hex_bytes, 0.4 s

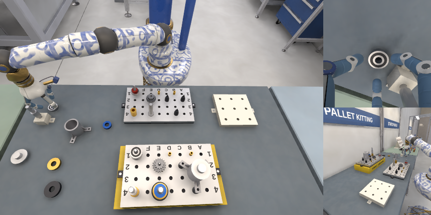R -493 623 396, 0 100 1, 1 1 -100, 54, tips 0 -35 146, 30 17 146, -31 18 147. Base. Camera 1525, 4 85 53, 100 -5 0

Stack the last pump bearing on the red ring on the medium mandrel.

82480F9028008008009E0800800800800800800800800800800800800
